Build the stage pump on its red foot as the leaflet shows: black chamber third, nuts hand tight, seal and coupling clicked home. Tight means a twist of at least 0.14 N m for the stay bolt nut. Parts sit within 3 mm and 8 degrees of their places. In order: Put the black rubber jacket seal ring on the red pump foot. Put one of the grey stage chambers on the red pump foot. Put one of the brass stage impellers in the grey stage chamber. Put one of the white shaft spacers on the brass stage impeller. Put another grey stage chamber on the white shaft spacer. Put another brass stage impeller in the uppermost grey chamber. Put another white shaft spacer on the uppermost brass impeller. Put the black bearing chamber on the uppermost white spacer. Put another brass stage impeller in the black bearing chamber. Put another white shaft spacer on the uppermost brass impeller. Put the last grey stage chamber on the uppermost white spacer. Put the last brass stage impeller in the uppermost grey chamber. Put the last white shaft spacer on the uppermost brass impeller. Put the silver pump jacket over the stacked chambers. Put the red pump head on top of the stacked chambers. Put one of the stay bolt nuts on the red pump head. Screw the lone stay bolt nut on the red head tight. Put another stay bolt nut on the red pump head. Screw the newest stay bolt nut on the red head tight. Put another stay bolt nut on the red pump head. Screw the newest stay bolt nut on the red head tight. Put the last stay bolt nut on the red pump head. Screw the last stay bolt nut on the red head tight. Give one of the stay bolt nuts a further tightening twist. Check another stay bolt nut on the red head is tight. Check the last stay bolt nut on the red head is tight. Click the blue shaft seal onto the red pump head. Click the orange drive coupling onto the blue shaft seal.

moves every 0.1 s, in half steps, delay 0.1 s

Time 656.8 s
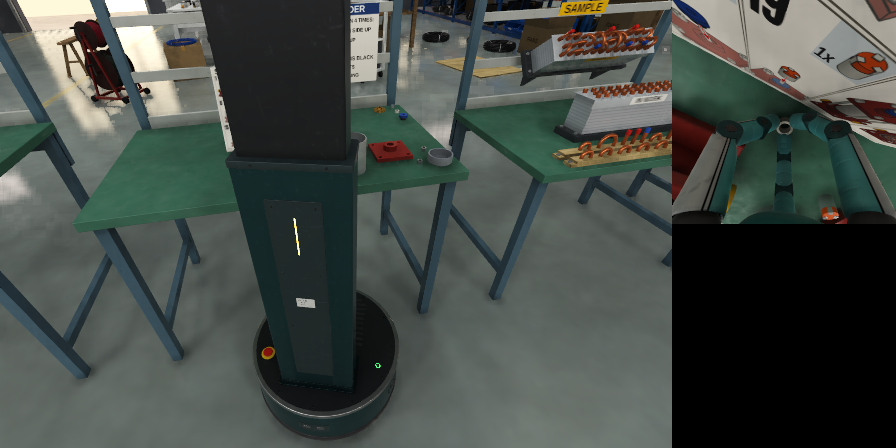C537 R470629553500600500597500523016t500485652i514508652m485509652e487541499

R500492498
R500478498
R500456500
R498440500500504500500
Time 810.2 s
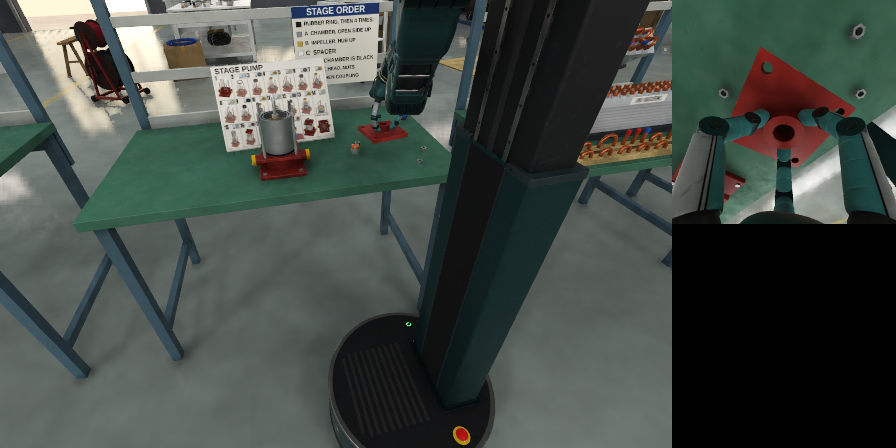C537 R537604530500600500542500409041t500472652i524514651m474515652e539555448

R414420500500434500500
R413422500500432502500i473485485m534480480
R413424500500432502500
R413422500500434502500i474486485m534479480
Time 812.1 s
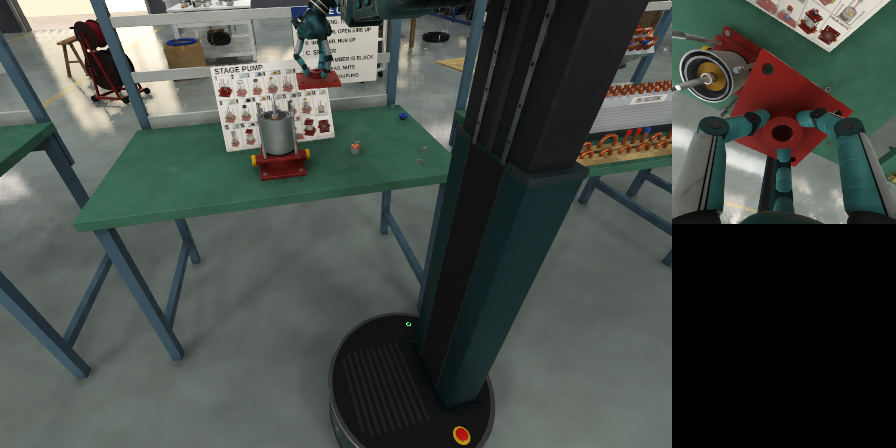C537 R486561531499600500598501519040t500472652i522513651m472516653e517513470

Ri474488485m533477478
Rt499526488i474488486m533477479
Rt499526488i474488486m533477479
Rt499526488i474488486m533477479
R495494493t499526488i474488486m533477478
R482496488t499526488i474488486m533476478
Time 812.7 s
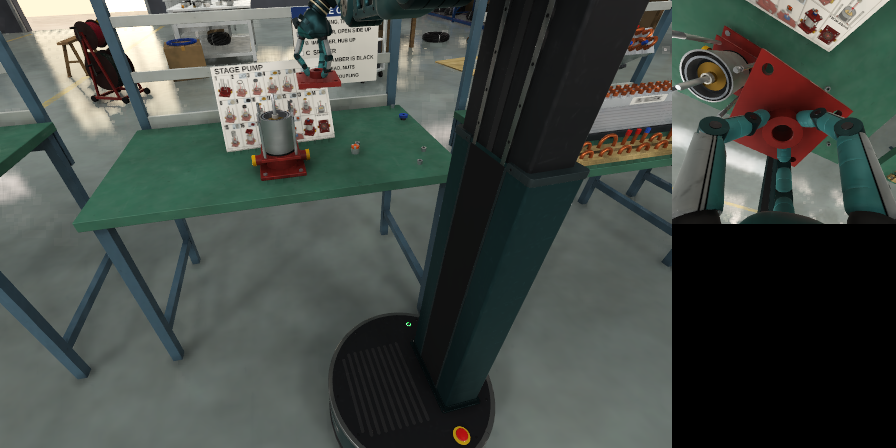C537 R486561531499600500598501518040t500472652i522513651m472516653e517513470

R459496478t499526488i474488486m533476478
R437496468t499526488i474489486m533476478
R422494459t499526488i475489487m533476478
R417496456t499526488i475489487m533476478
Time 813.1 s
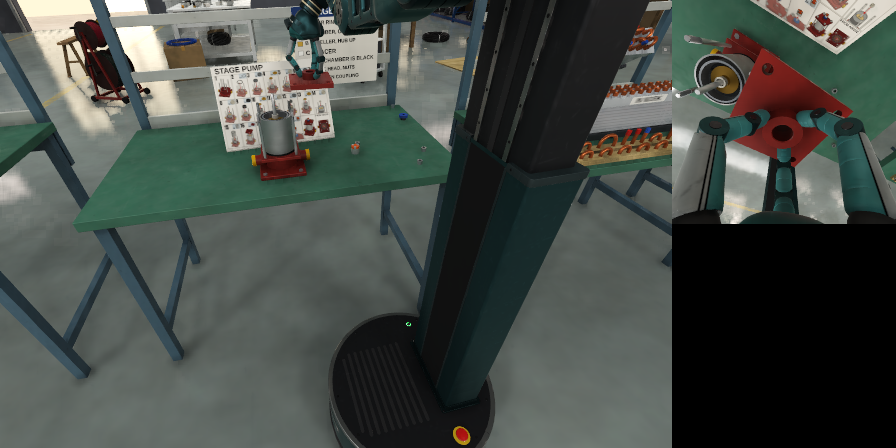C537 R478561527499600500598501519040t500472652i522513651m472516653e512517468

R417494456t499526488i475489487m533476478
R418494458t499526488i475489487m533476478
R428498462t499526488i475489487m533476478
R444506471t499526488i475490487m533476478
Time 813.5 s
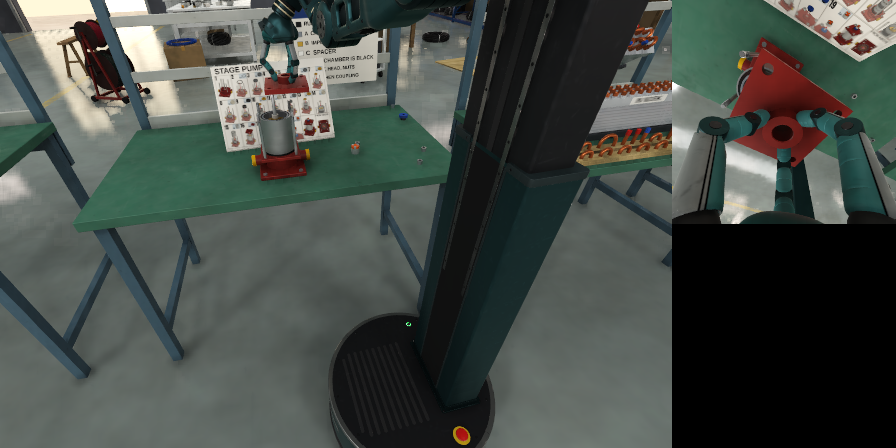C537 R460561519500600500598500518040t500472652i522513651m472516653e502521463

R465520481500498500500t499526488i475490488m533476478
R485538491t499526488i475490488m533476478
R499546496t499526488i476490488m533476478
R502540498t499526488i475490488m533476478
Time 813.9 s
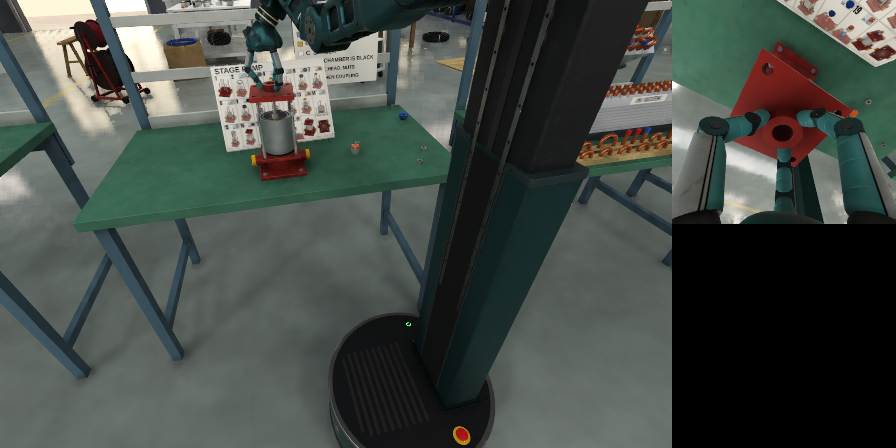C537 R451566514500600500598500519040t500472652i522513651m472516653e497524460

R502524500t499526488i476490488m533476478
Rt499526488i476490488m532475478
Rt499526488i476490488m532475478
Rt499526488i476491488m532475478
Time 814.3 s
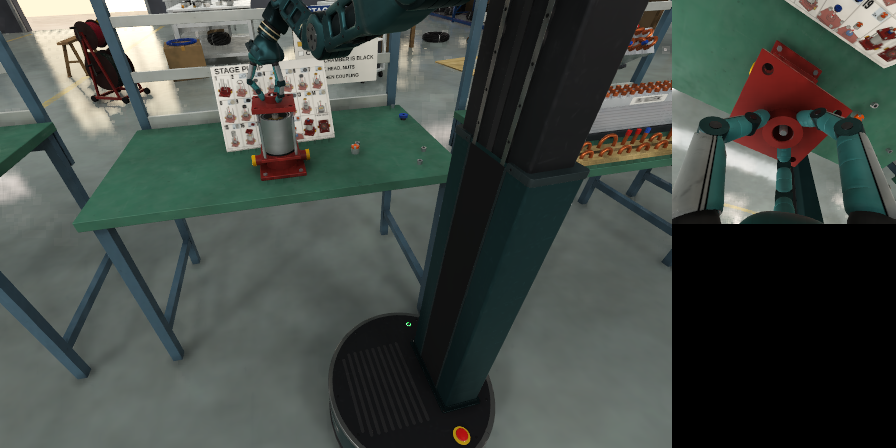C537 R452573515500600500598500519040t500472652i522513651m472516653e498526459

Rt499526488i476491488m532475478
R500496500500498502500t499526488i476491488m532475477
R500500502502496502500t499526488i476491488m532475477
R500502502502494502500t499526487i476491488m532475477
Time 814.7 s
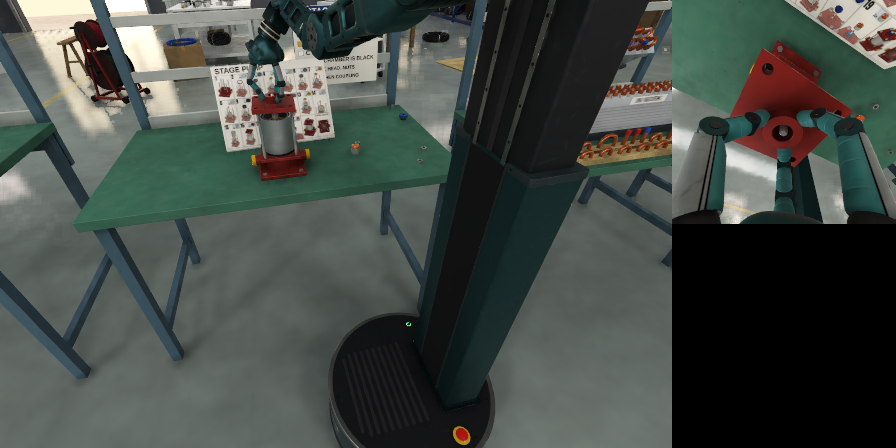C537 R452573515499600500598501520040t500472652i522513651m472516653e498526459

R500506500t499526488i476491489m532475478
R500506500t499526488i477491489m532475478
R500504498t499526488i477492489m532475478
Rt499526488i477492489m532475478
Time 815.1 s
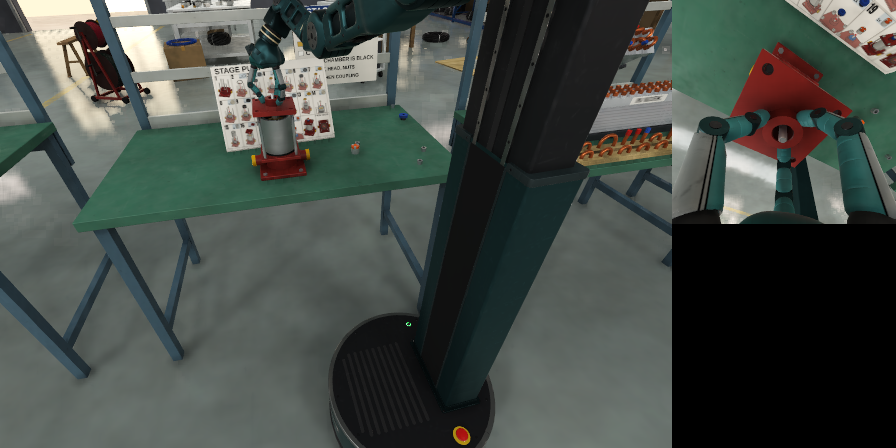C537 R451576515498600501597501522040t500472652i522513651m472516652e498526460

R502496498t499526488i477492489m532475478
Rt499526488i477492489m532475478
Rt499526488i477492489m532475477
R500494498t499526488i477492489m532475477
R500498498t499526488i477492489m532475477
R500506498t499526488i477493490m532475478
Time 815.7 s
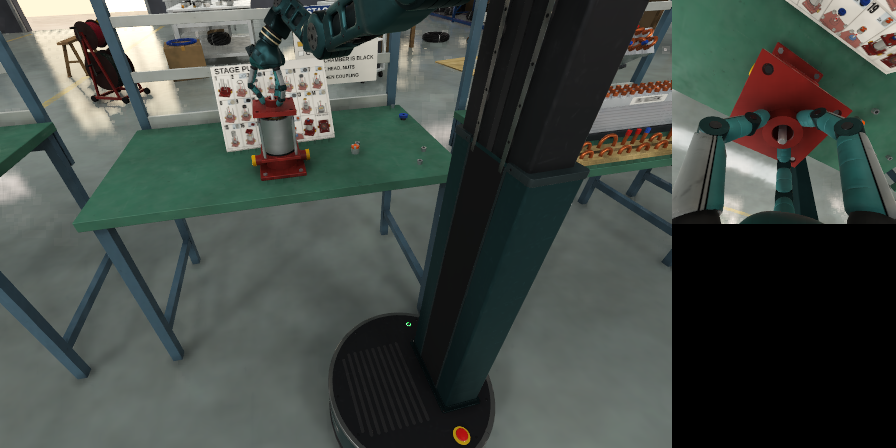C537 R451576515498600501597502522040t500472652i522513651m473516652e498526459

R500514498t499526488i477493490m532474478
R500516498t499526488i478493490m532474478
R500512498t499526488i478493490m532474477
R500508498t499526488i478493490m532474477
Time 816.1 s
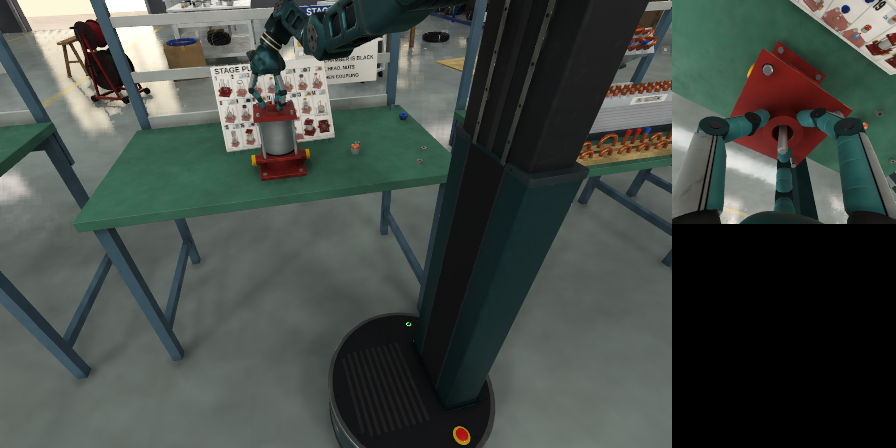C537 R451580515498600501597501522040t500472652i522513651m472516652e498526459

R502508498t499525488i478493490m532474477
Rt498525488i478494490m532474477
Rt498525488i478494491m532474477
Rt498525488i479494491m532474477
Rt498525488i479494491m532474477
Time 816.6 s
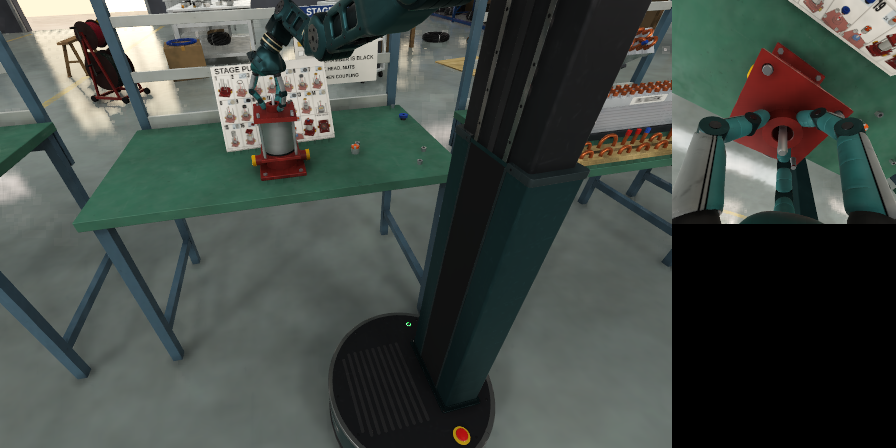C537 R451580515498600501597502523040t500472652i522513651m472516652e498527459

Rt498525488i479494491m532474477
R500502498t498525488i479494491m532474477
Rt499525488i478494491m532474477
R498496498t499525489i478494491m531474478
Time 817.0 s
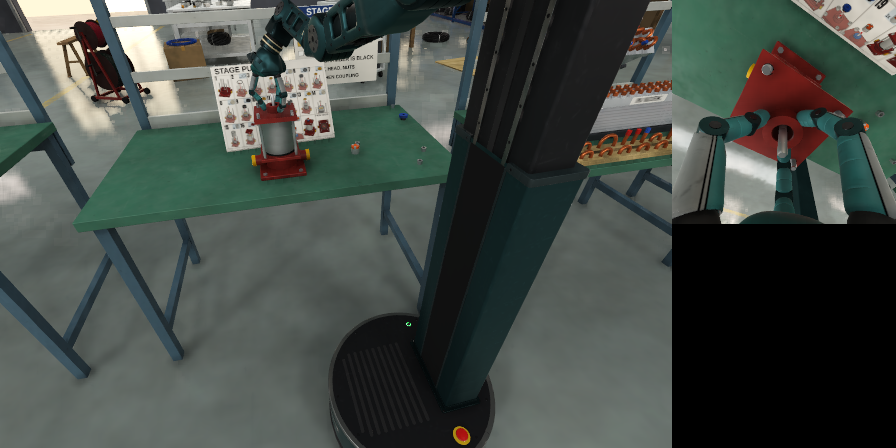C537 R452581515498600501597501522040t500472652i522513651m473516652e498527459

R500494498t499525488i478495491m532474478
R502494498t499526488i478495491m531473478
R504496501t499526488i478495491m531473478
R503496505t499526488i478495491m531473478
R501494504t499526488i478495491m531473478
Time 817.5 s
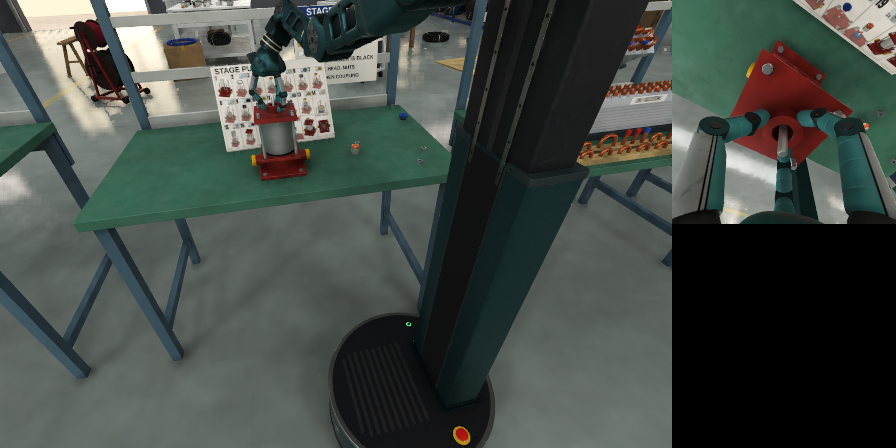C537 R452581515499600501597501523040t500472652i522513651m473516652e498527459

R498496502t499526488i478495491m531473478
R496496499t499526488i478495491m531473478
R494496497t499526488i478495491m531473478
R497496495t499526488i478496491m531473478
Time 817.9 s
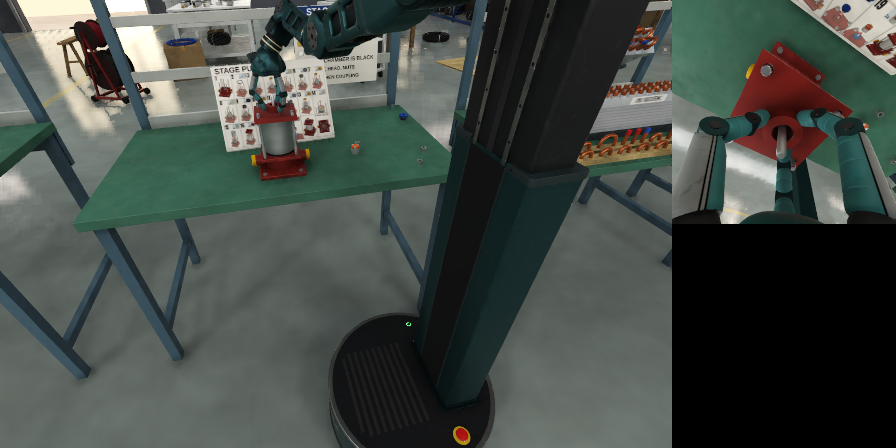C537 R451581515499600501597501522040t500472652i522513651m473516652e498526459

R501496494t499526488i478496491m531473478
R503496494500500500500t499526488i478496491m531473478
R505496497t499526488i478496491m531473478
R504496501t499526488i478496491m531473478
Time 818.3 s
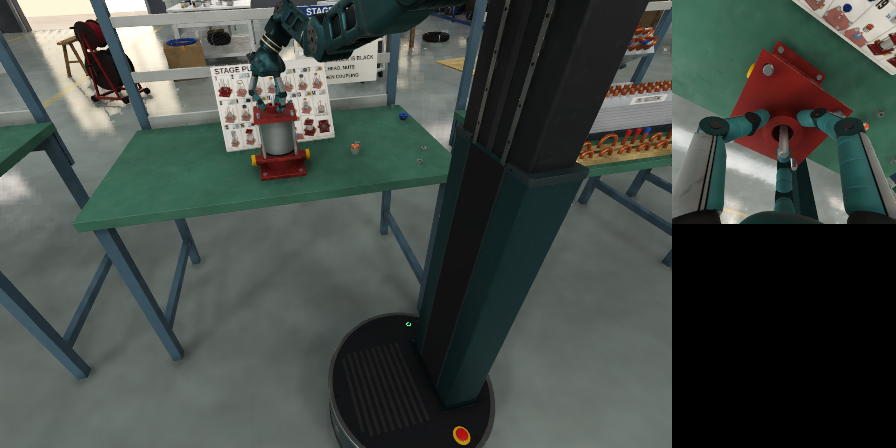C537 R451581515499600501597501523040t500472652i522513651m473516652e498527459

Rt499526488i478496491m531472477
R500496502t499526488i478496491m531472477
Rt499526487i478496491m531472477
R500496500t499526487i478496491m531472477
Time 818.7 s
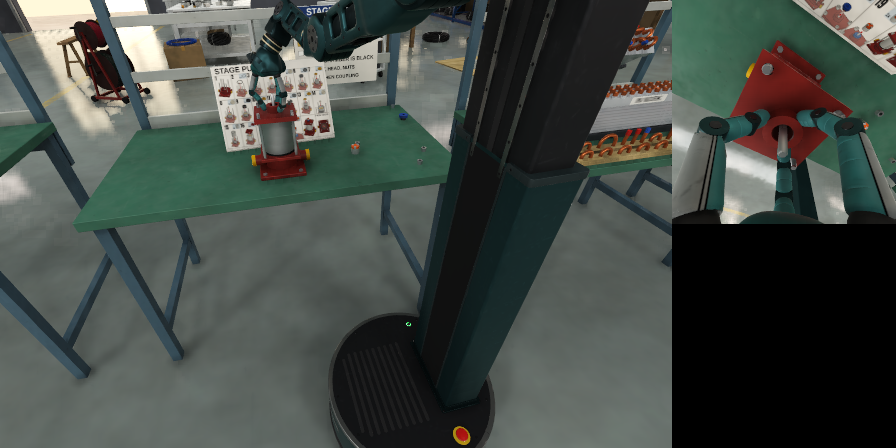C537 R452581515499600501597501522040t500472652i522513651m473516652e498527459

Rt499526488i478497491m531472477
Rt499526488i478497491m531472477
Rt499526487i478497491m531472477
R500500498t499526487i478497491m530472477
Rt499526487i478497491m530472477
Rt499526488i478497491m530472477
Rt499525488i478497491m530472477
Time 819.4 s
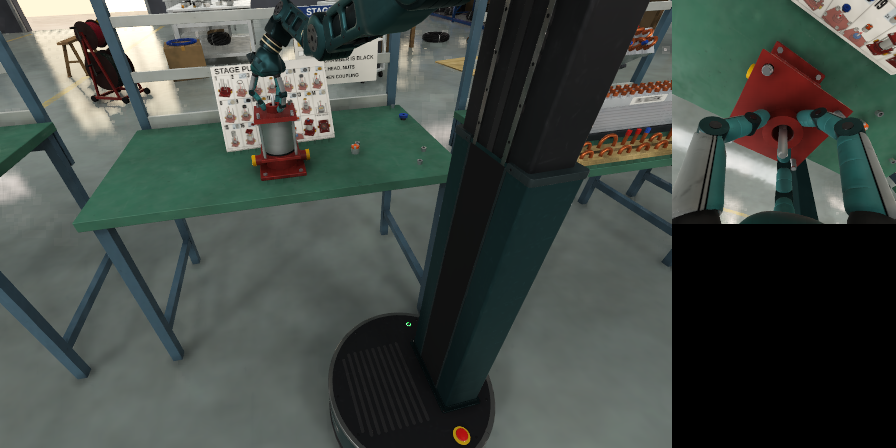C537 R451581515499600501597501522040t500472652i523513651m473516652e498527459

Rt499525488i478497491m530472477
Rt499526488i478498492m530471478
Rt499526488i478498492m530471478
R500498500t499525488i478498491m530471478
R500496500t499525488i478498491m530471477
R500494500t499526488i478498492m530471478
R500492498t499526488i478498492m530471478
R501492496t499526488i478498492m530471478
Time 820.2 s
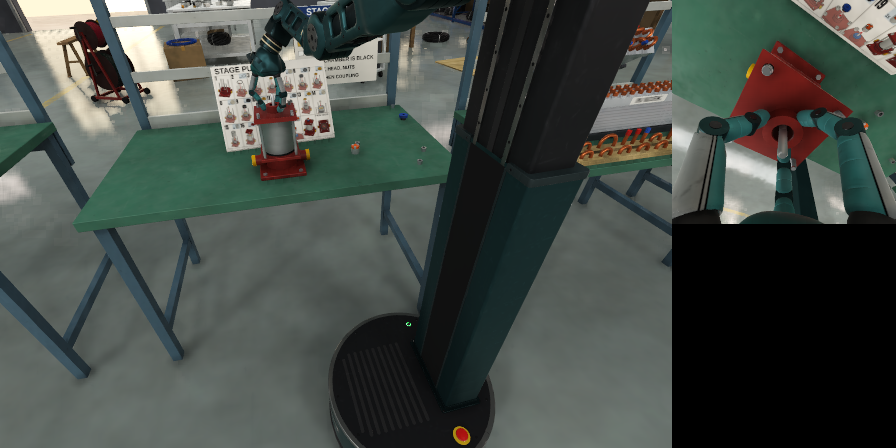C537 R451581515499600501597501522040t500472652i523513651m473516652e498526459

R503494496t499526487i478498491m530471477
R504494499t499526487i478498491m530471477
R506494501t499525488i478498491m530471477
R504494503t499525488i478499492m530471478
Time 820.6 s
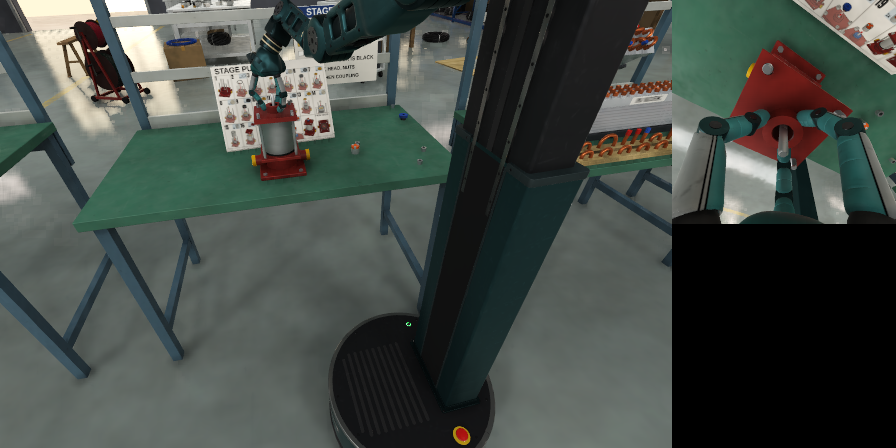C537 R452581515499600501597501523040t500472652i523513651m473516652e498528459

R501494504t499526488i478499492m529471478
R499494506t499526488i478499492m529470478
R495494503t499526488i478499492m529470478
R494494499t499526487i478499491m530470477
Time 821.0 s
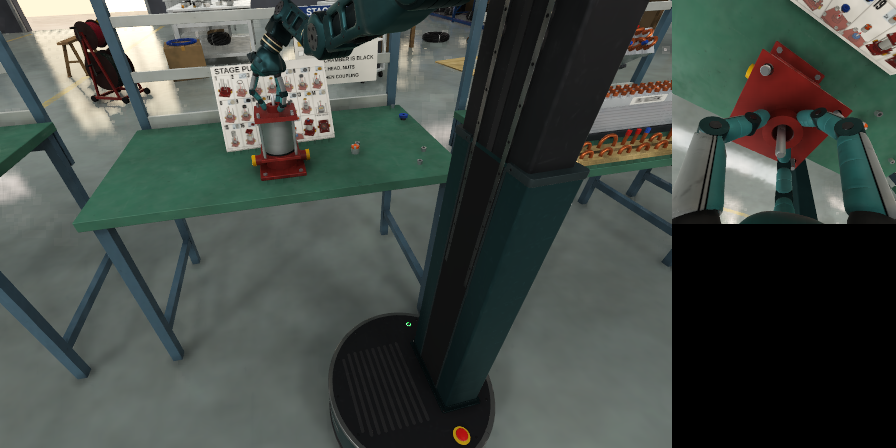C537 R452581516499600501597501523040t500472652i522513651m473516652e498526460

R494494497t499526487i478499491m530470477
R497494495t499526487i478499491m529470477
R499494494t499526488i478499492m529470478
R501494492t499526488i477499492m529470478
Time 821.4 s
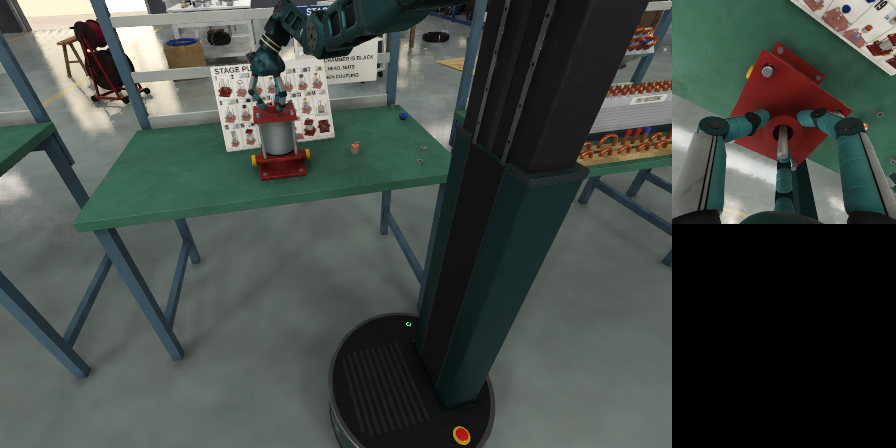C537 R451581515499600501597501522041t500472652i523513651m473516652e498526459

R503494493t499526488i477499492m529470478
R505494497t499526487i477499491m529470477
R506494499t499525488i477499491m529470478
R506494501t499525488i477500491m529470478
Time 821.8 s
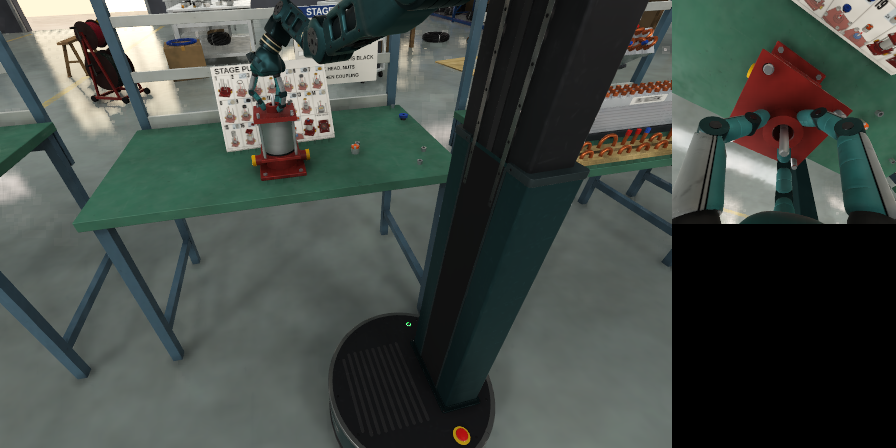C537 R451580515499600501597501523041t500472652i523513652m473516652e498528459

Rt499526488i477500491m529470478
R500494502t499526488i477500492m529470478
R498494500t499526488i477500492m529470478
R498494500t499526488i477500492m529470478
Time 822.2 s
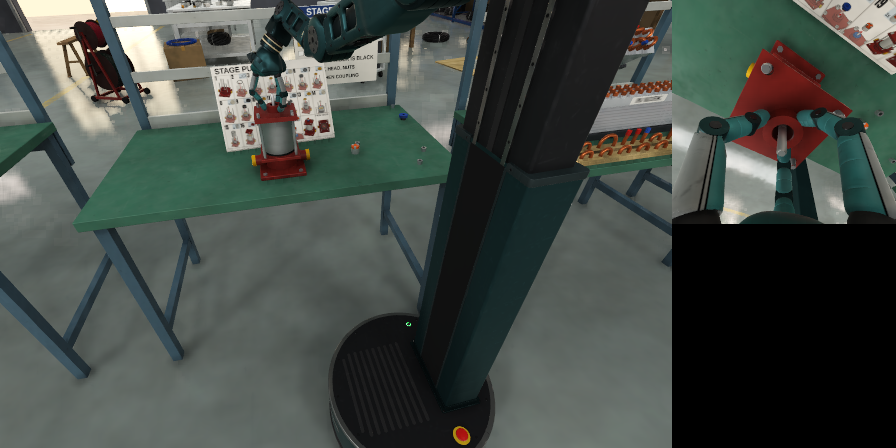C537 R452581515499600501597501523041t500472652i523513651m473516652e498527459

Rt499526488i477500491m529470478
Rt499526488i477500491m529470478
Rt499526488i477500491m529470478
R500496498t499526488i477500491m529470478
R500500498t499526488i477500491m529470478
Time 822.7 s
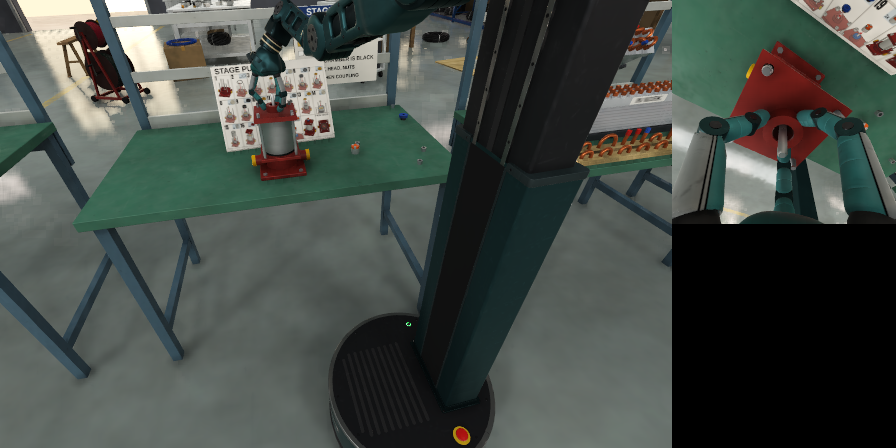C537 R451581515499600501597501522041t500472652i523513651m473516652e498527459

R500502498t499526488i477501492m529470478
R502500498t499526488i477501492m529470478
Rt499526488i477501492m529470478
Rt499525488i477501492m529470478
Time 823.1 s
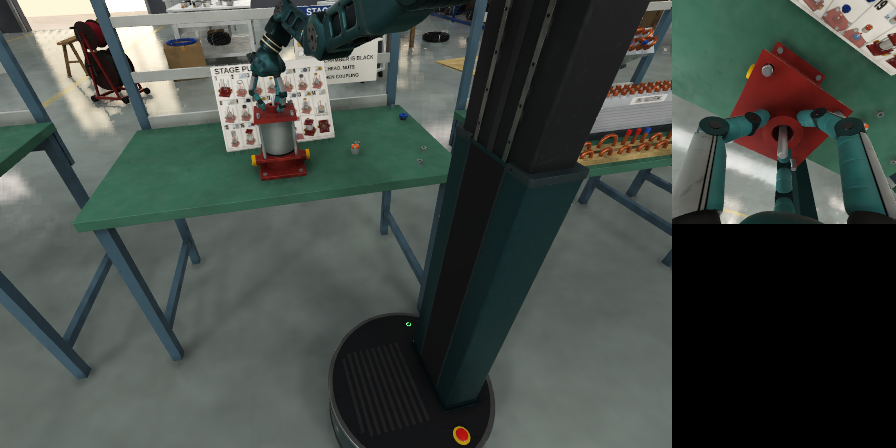C537 R451581515499600501597501522040t500472652i523513651m473516652e498526459

Rt499525488i477501492m529470478
Rt499526488i477501492m529470478
R500498500t499526488i477501492m529470478
R500496498t499525488i477501492m529470478
R501496496t499525488i477501492m529470478
R501496494t499526488i477501492m529470478
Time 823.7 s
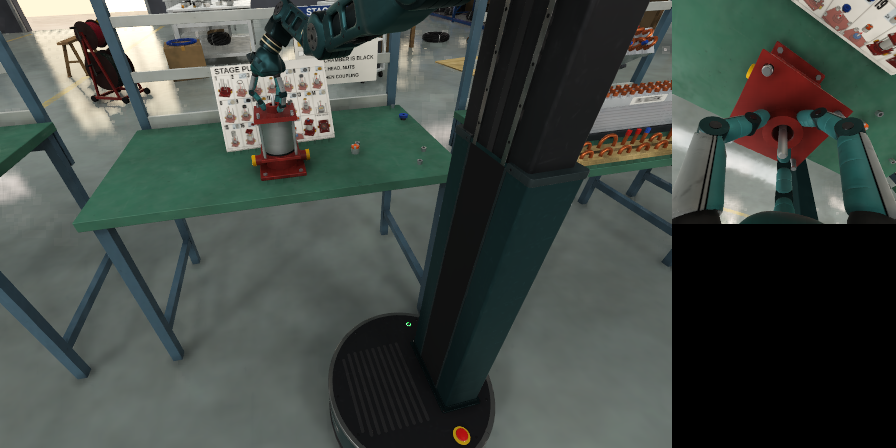C537 R451581515499600501597501522040t500472652i523513651m473516652e498526459

R503496494t499526488i477501492m529470478
R504496499t499526488i477502492m529470478
R506496501t499525488i476502491m529470478
R506496503t499525488i477502491m529470478
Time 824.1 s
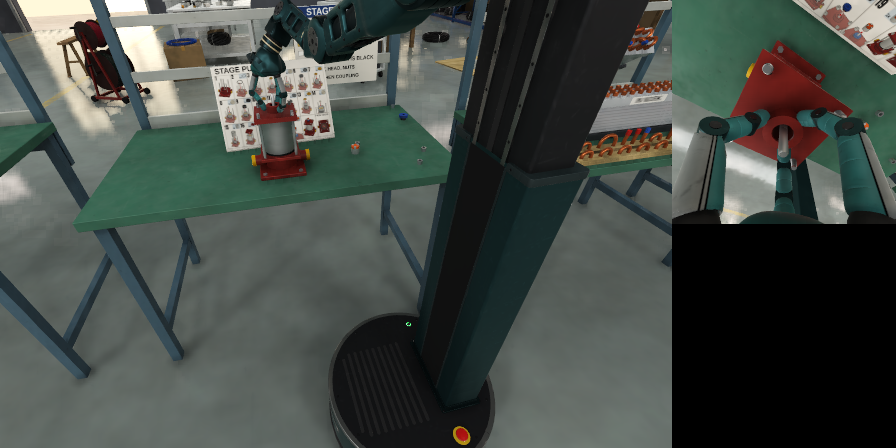C537 R452581515499600501597501523041t500472652i523513651m473516652e498528459

R503496505t499526488i477502492m529470478
R501496506t499526488i477502492m529470478
R499496506t499526488i477502492m529470478
R497496506t499526488i477502492m529470478
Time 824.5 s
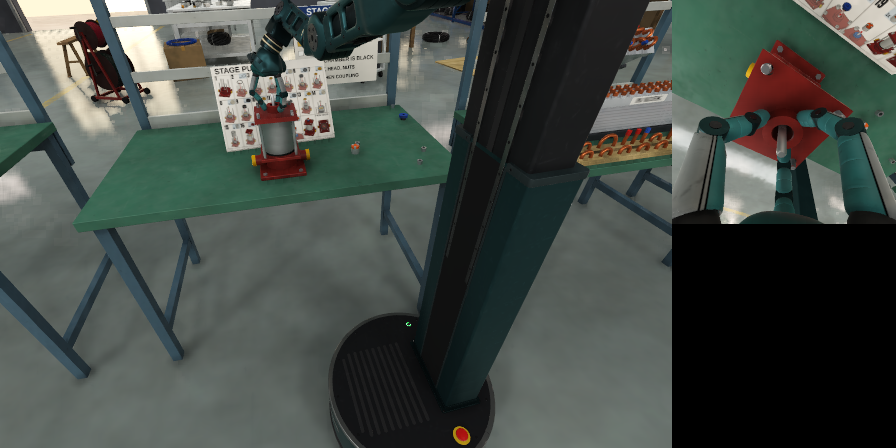C537 R452581515499600501597501523040t500472652i523513651m473516652e498526459

R495496503t499526488i477502492m529470478
R494496501t499525488i477502492m529470478
R492496499t499525488i477502492m529470478
R493496497t499525488i477503492m529470478
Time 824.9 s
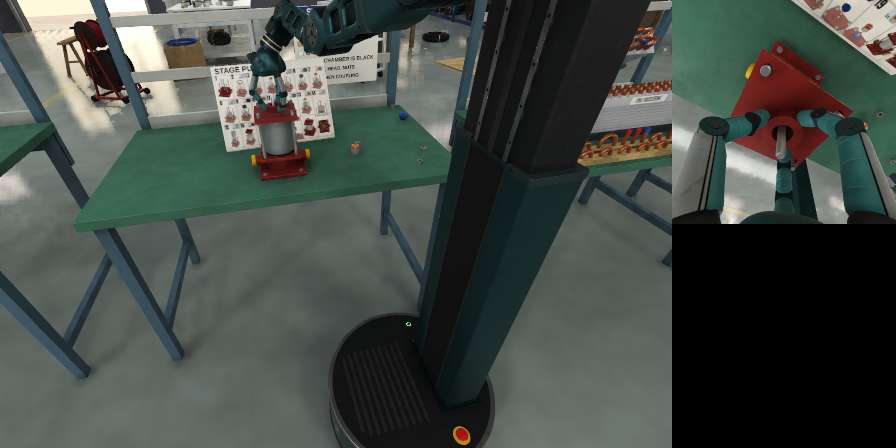C537 R452581515499600500597501523040t500472652i523513651m472516652e498525460

R497496495t499525488i477503492m529470478
R499496494t499525488i476503492m529469478
R500496492t499525488i476503492m529470478
R501496492t499525488i476503492m529470478
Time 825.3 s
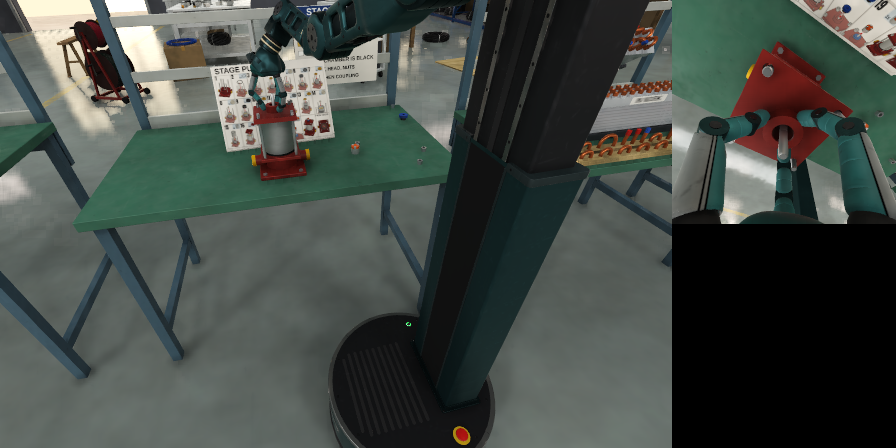C537 R451581515499600501597501522041t500472652i523513651m473516652e498527459

R505496495t499525488i476503492m529470478
R507496497t499526488i476503492m528470478
R506496499t499526488i476503492m528470478
R506496501t499526488i476503492m528470478
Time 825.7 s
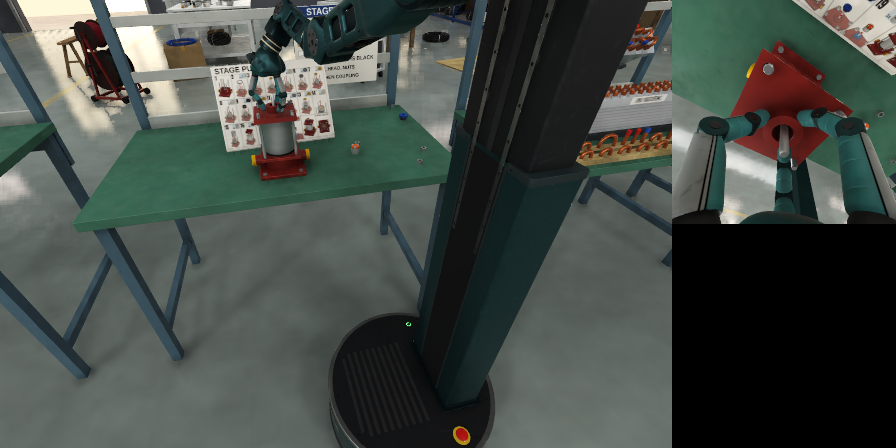C537 R451581515499600501597501523041t500472652i523513651m473516652e498528458

Rt499526487i476503491m528470478
R502496502t499526487i476503491m528470478
Rt499526488i476503492m528470478
R498496500t499526488i476503492m528469478
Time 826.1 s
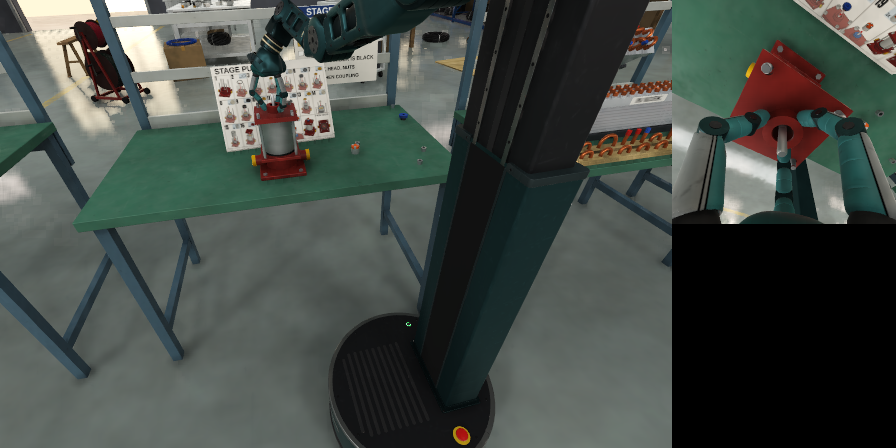C537 R452581515499600501597501523040t500472652i523513651m473516651e498527459

R498496500t499526488i476503492m528469478
Rt499526488i476503492m528469478
Rt499526488i476503492m528469478
Rt499526488i476503492m528469478
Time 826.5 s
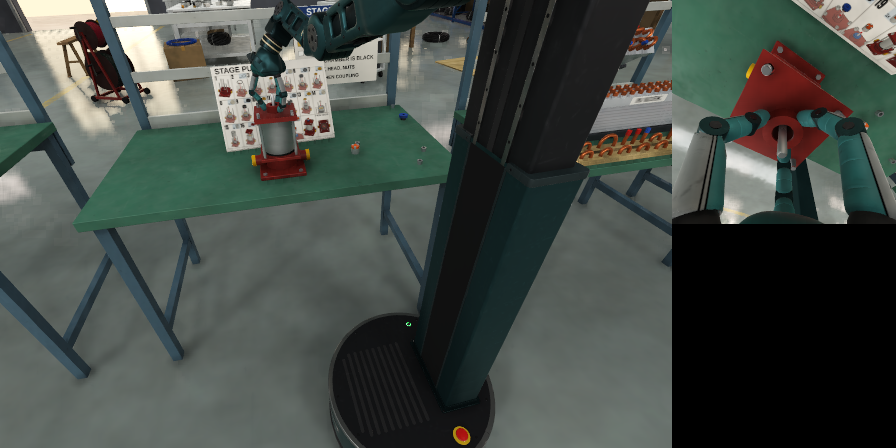C537 R452581515499600501597501522040t500472652i523513651m473516652e498527459

R500498498t499526488i476503492m528469478
Rt499526488i476503492m528469478
R500500498t499526488i476503492m528469479
Rt499526488i476503492m528469479
Rt499526488i476503492m528469479
Rt499526488i476503492m528469479
Rt499526488i476503492m528469479
R500500500500496500500t499526488i476503492m528469479
